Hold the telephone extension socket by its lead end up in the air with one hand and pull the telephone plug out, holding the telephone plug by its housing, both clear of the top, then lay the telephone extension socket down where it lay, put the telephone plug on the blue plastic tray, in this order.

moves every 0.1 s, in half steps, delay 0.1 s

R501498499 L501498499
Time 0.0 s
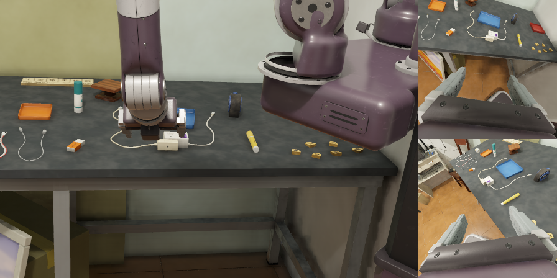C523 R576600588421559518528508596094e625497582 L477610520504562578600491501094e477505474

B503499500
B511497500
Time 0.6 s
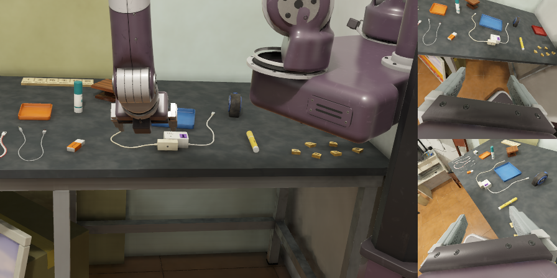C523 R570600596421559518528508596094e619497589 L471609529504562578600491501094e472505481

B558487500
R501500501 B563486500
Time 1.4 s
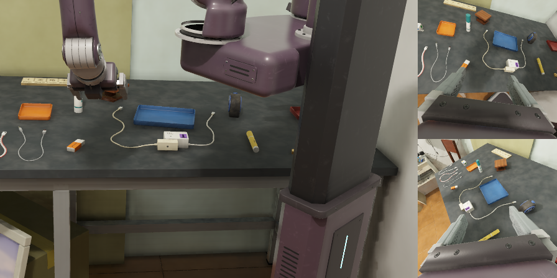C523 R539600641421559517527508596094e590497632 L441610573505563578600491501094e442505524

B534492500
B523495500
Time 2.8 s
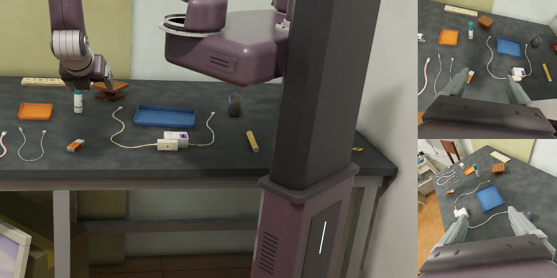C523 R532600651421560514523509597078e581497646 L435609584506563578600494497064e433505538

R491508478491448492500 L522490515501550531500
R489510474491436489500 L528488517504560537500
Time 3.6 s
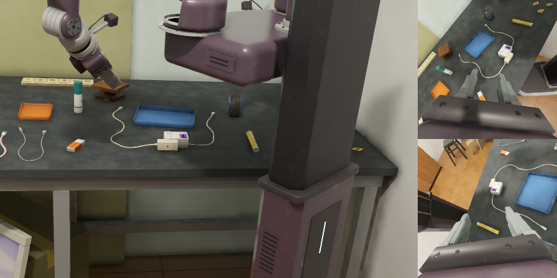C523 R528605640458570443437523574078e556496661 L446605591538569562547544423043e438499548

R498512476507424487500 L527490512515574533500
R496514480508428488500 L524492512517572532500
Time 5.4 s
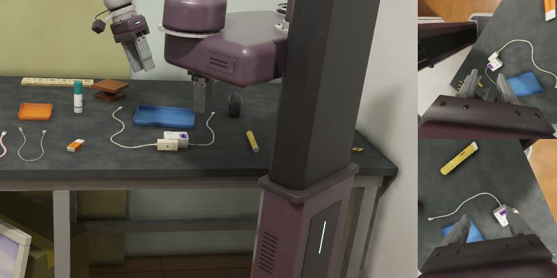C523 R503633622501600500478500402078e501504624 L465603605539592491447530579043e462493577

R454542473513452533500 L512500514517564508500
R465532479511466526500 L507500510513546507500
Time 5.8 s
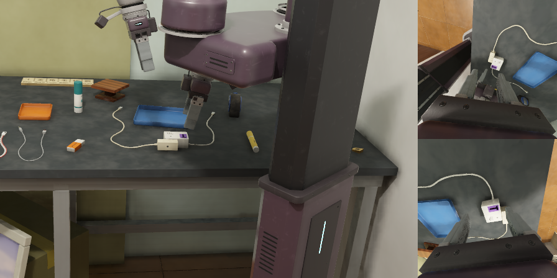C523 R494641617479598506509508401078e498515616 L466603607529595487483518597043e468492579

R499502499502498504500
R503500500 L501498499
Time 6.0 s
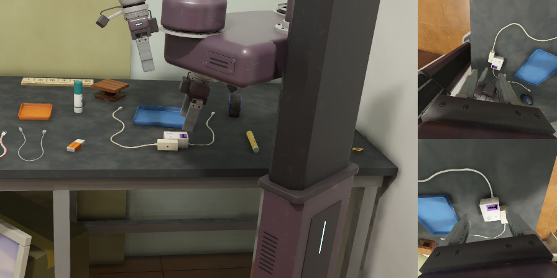C523 R493642616477597506512509401078e497517615 L467603608528595487487517598043e468492580

hold
hold
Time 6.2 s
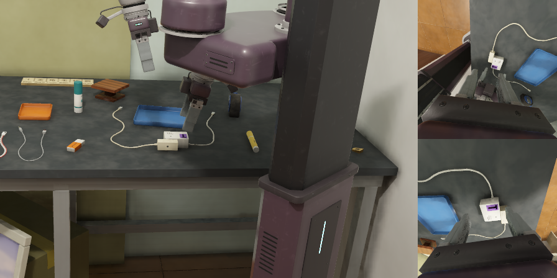C523 R493642616477597506511509401078e497518615 L467603608528595487487517598043e468492580

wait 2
L503498497
R503496500
hold
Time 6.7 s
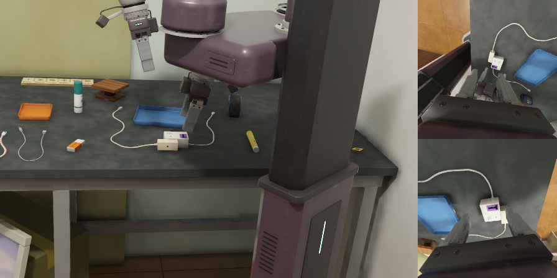C523 R493642616476597506511509401078e497518615 L467603608528595487487517598043e468492579

hold
R500500500
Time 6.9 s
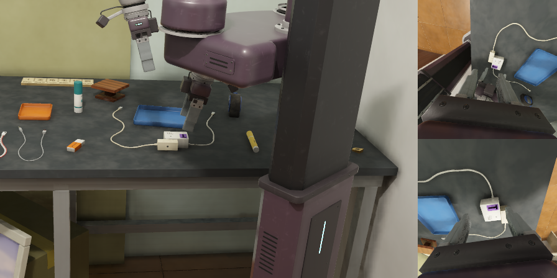C523 R494642617476597506511509401078e497517615 L467603607528595487487517598043e468492579

R500504500499500501500
R501510499496498502500
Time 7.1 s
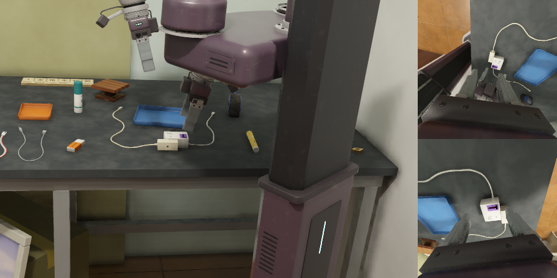C523 R493642617476597506511509401078e497517615 L467603607528595487487517598043e468492579

R501520496493498502500
R501530496490498502500
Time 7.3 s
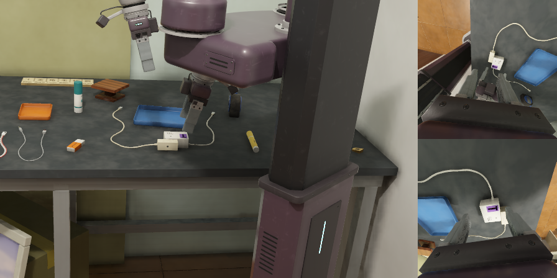C523 R493644617476597504512507401078e497519617 L467603607528595487487517598043e468492579

R500538497490498502500
R497538497492496503500
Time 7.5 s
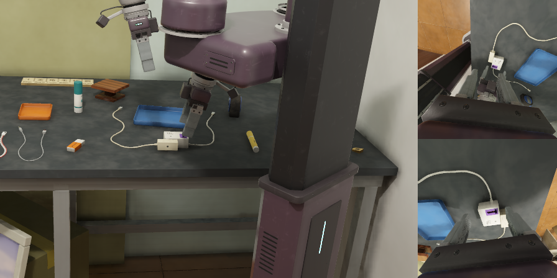C523 R493648616475597500512503401078e497522619 L467603607528595487487517598043e468492579

R497532497494498503500
R497524497
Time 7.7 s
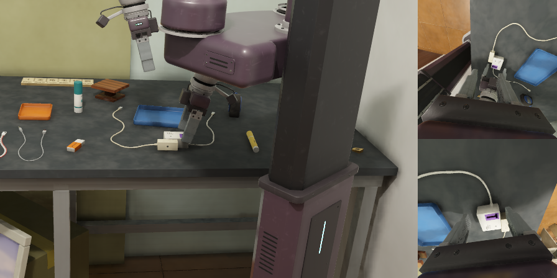C523 R493652616474597497514500401078e497527621 L467603608528595487487517598043e468492579

R499516499
R499512499 L501498499
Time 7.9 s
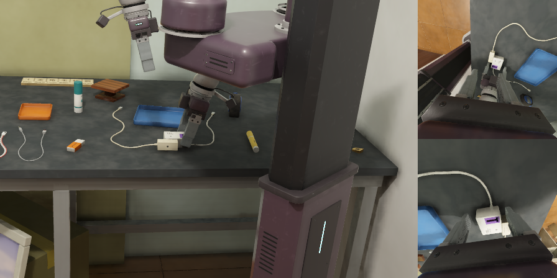C523 R492654616474596496513500401078e497530622 L467603607528595487487517598043e468492579

hold
R501500499
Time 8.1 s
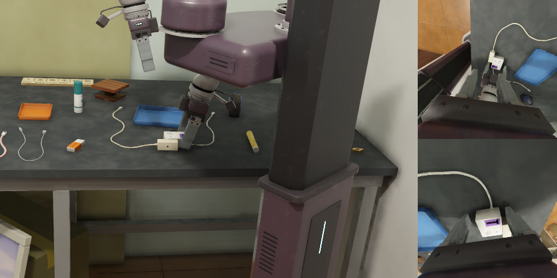C523 R492656616474596496513500401078e497531622 L467603607528595487487517598043e468492579

R501500499500500500460
R501500499500500500460
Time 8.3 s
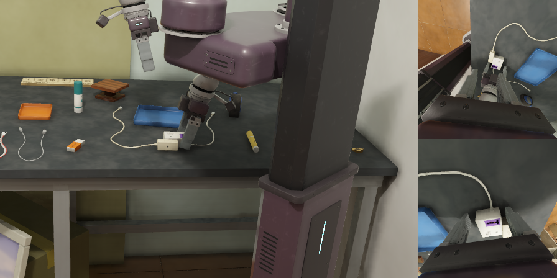C523 R492656616474596496513500401078e497532622 L467603608528595487487517598043e468492579

R501498499500500500460
R501498499500500500460
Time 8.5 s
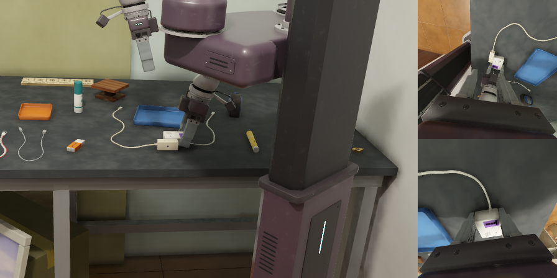C523 R492656616474597496513500401050e497532621 L467603608528595487487517598043e468492579

R501498499500500500490
R501498499500500500490
R501498499500500500490
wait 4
R500494500
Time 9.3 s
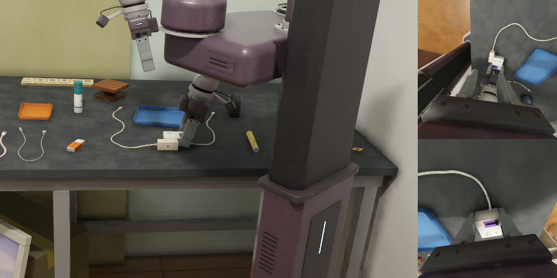C523 R492656616474597496513500401049e497532621 L467603608528595487487517598043e468492579

R500490500
R501484499
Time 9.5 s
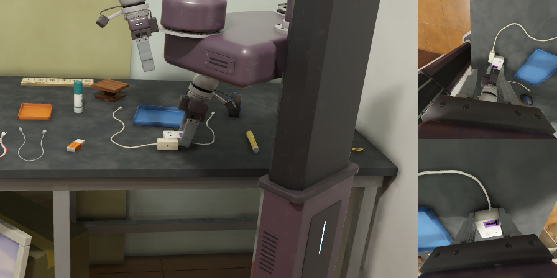C523 R492655616474597496513500401049e497531621 L467603608528595487487517598043e468492579

R503476500
R503466500497500500500
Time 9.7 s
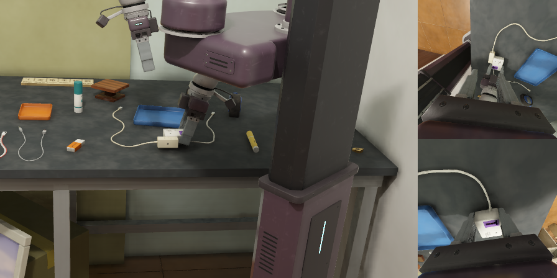C523 R492654616474597496513500401049e497530621 L467603608528595487487517598043e468492579

R501456499494500500500 L504502498
R501450499490500499500 L507510498
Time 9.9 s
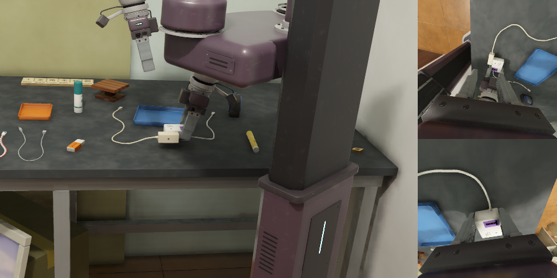C523 R492649616474597495513498401049e497526622 L467603607528595487487517598043e468492579

R501448499489500498500 L511520497
R501446499487500499500 L515530495
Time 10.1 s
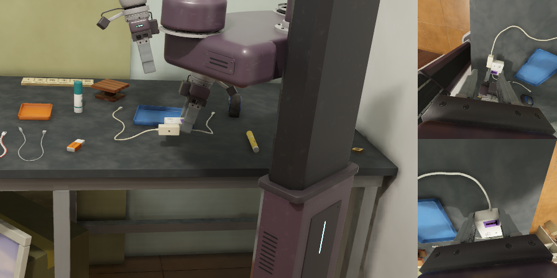C523 R492644616475596491513495401049e498521624 L468605607528595487487517598043e469492580

R501446499486498498500 L520538494
R501452499487500499500 L520540494
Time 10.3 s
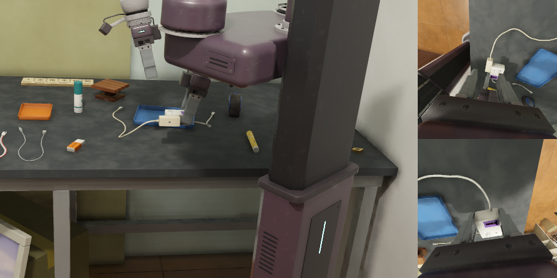C523 R492638616475596487513490401049e499515626 L469608607528595487487517598043e469495581

R501462499490500499500 L518536495
R501474499493500499500 L514526497
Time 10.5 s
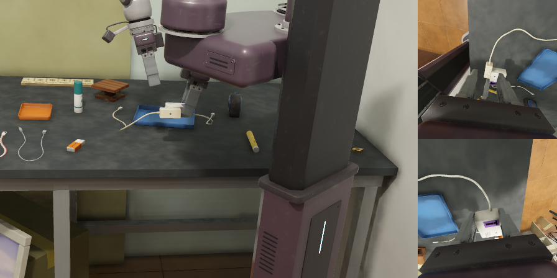C523 R492633616476596483513486402049e500510628 L471613607528595487487517598043e469498583

R501484499496500499500 L510516495
R501490499497500500500
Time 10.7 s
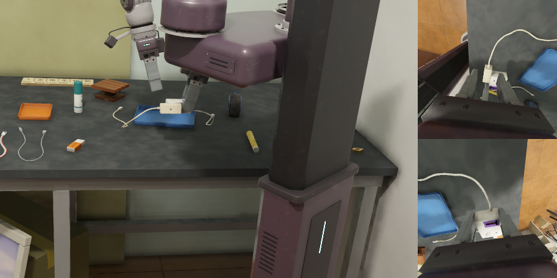C523 R492631616476595481513484402049e501507629 L473616606528595487487517598043e469500584

L501500499499500501500
hold
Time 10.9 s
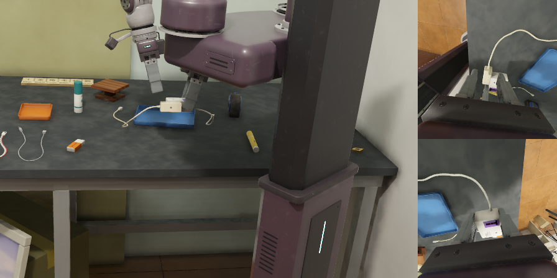C523 R492630616477595480513483402049e501506630 L473616606528595487487517598043e469500584

hold
L503506497
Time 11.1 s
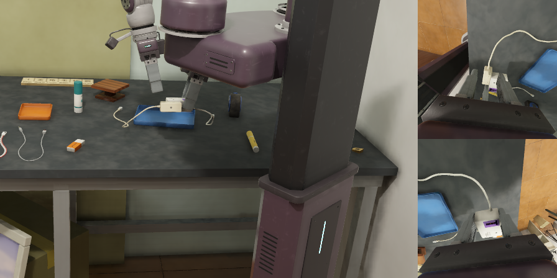C523 R492630616477595480513483402049e501506630 L473616606528595486487518597043e470500584

L506514497501500501500
L510522498
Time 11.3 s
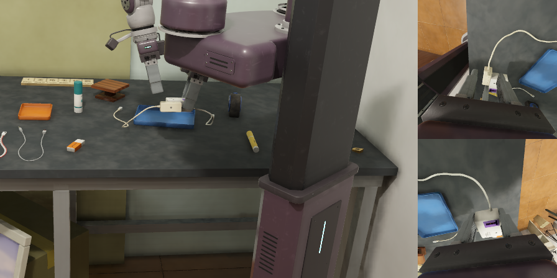C523 R492631616476595480513483402049e501506630 L473617606528595486487518597043e470501585

L513530498501498501500
L513532498
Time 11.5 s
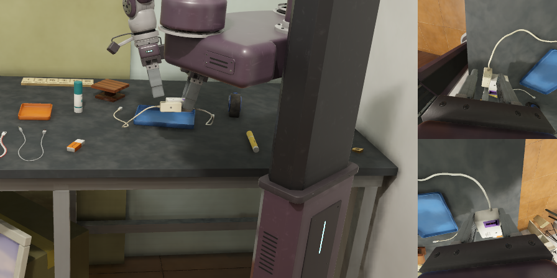C523 R492630616476595480513483402049e501506630 L474620606527595487486517598043e470503585

L513530495503498500500
L510526495
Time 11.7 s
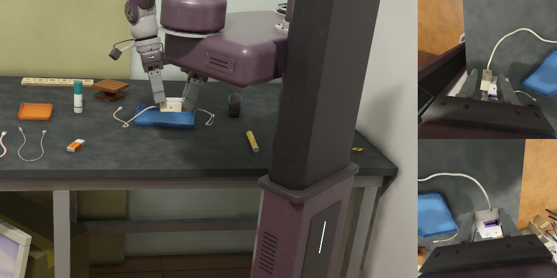C523 R492630616476595480513483402049e501506630 L475624606527595487486517597043e470505587

L507520495
L504514496
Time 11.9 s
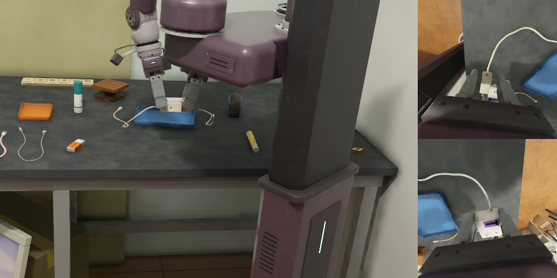C523 R492631616476595480513483402049e501506630 L476627606527595488485517598043e470508587

L503508497
hold
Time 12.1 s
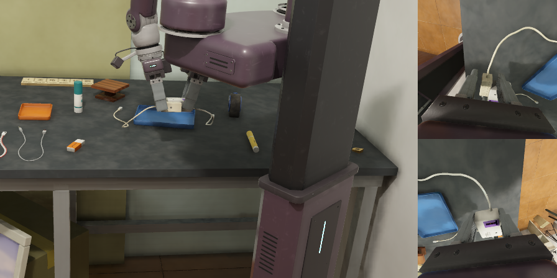C523 R492631616476595480513483402049e501506630 L476628606527595488485516598043e470509588

hold
L501498499501500501460
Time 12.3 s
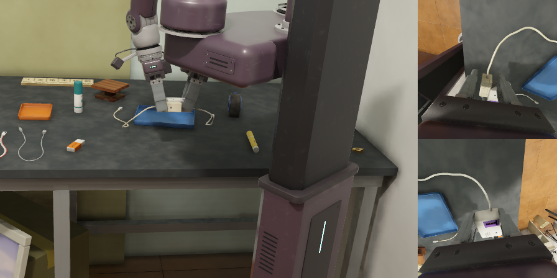C523 R492631616476595480513483402049e501506630 L476628606527595488485516598043e470510588

L501498499500500500460
L501498499500500500474
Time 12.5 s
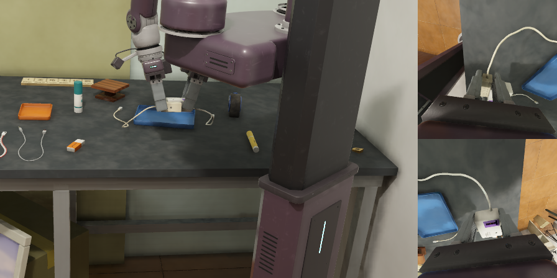C523 R492631616477595480513483402049e501506630 L476628605527596488485516598021e470509588

hold
hold
hold
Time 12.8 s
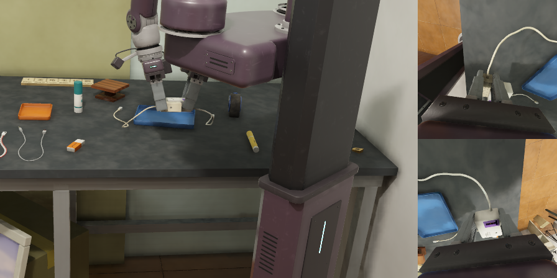C523 R492630616476595480513483402049e501506630 L476628606527596488485516598021e470509588

L503498497
L503498494
L502496489
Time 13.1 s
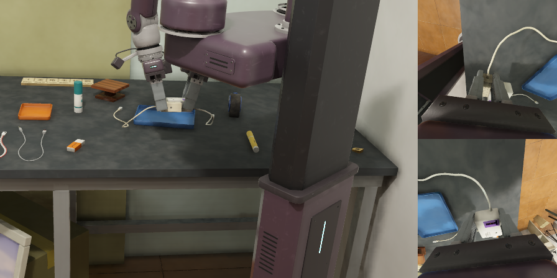C523 R493630616476595480513483402049e501506630 L477628605527596488485516598021e471509588

L504496484
L506496479
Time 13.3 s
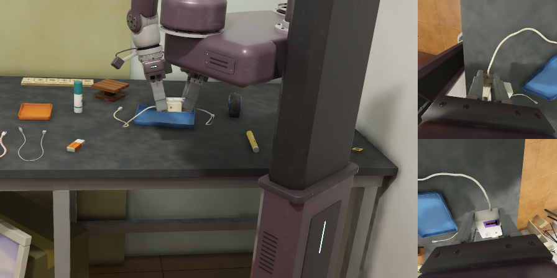C523 R492630615476595479514482403049e501506630 L477628605526596489484515598021e471509587

R500500503 L506494473
L506494467
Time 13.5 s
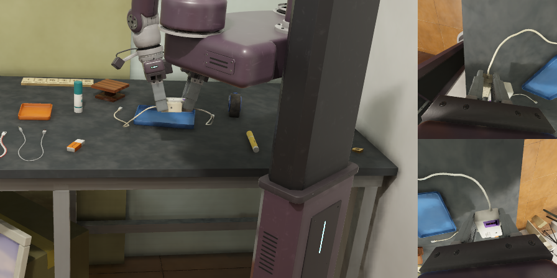C523 R493630615476595479515482403049e501506630 L477628604526596490483515597021e471508586

L507494463
L507494469
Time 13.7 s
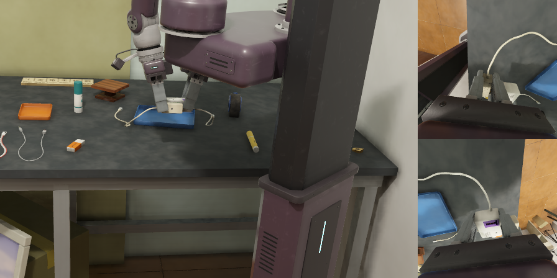C523 R492630616476595480514482403049e501506630 L477627600527596489485516598021e471508585

L506494470
L505494477
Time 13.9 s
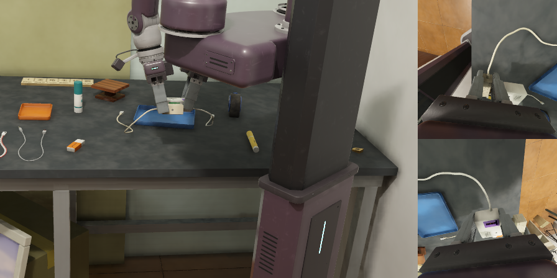C523 R492631616476595480513483402049e501506630 L478627597527596488485516598021e471507584

L504496484
hold
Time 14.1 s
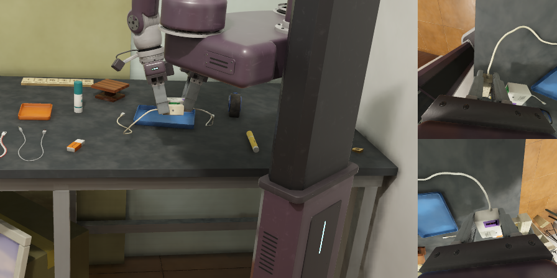C523 R492631616476595480513483402049e501506630 L478627595527596488485516598021e471506583

hold
L501498499
hold
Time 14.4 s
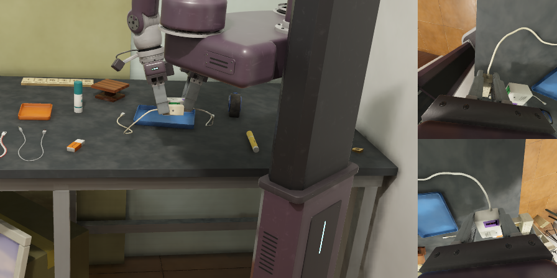C523 R492631616476595480513483402049e501506630 L478626595527596488485516598021e471505583

R501500499
R501508499503500500500 L497494494
R501520499507500501500 L490488490
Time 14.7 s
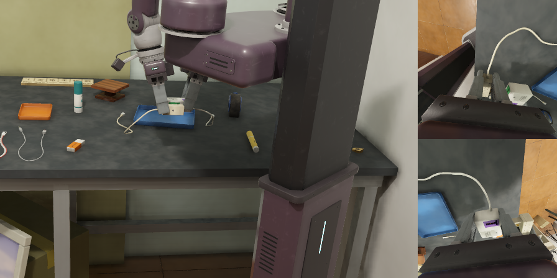C523 R492631616476595480513483402049e501507630 L478626595527596488485516598021e471505582

R503540497511500502500 L483480486
R500556497514500502500 L480474484
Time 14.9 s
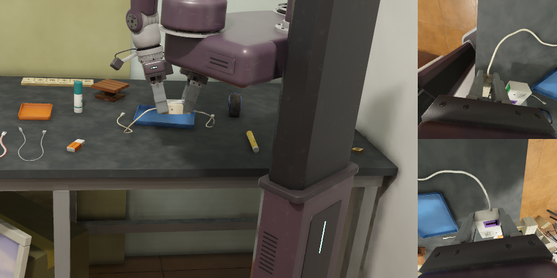C523 R492633616476595482513485402049e501509629 L477625594527596488485516598021e470504582

R500566497517500502500 L481478485
R501568499517500502500 L485484489
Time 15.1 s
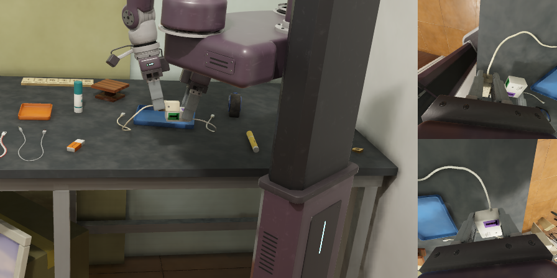C523 R492639616476596486514490401049e499515627 L475623592527596489485516598021e469502580

R501560499514500502500 L493492493
R501548499
